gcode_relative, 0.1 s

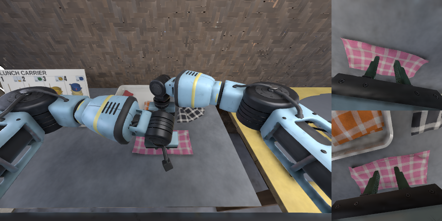R 531 17 865, -14 0 -99, 1 -100 0, 38. L 414 15 864, 23 0 -97, -1 100 0, 39. Base. Head 0 46. Camera 196 0 1308, 70 0 -72, 0 -100 0

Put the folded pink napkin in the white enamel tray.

G4 P0
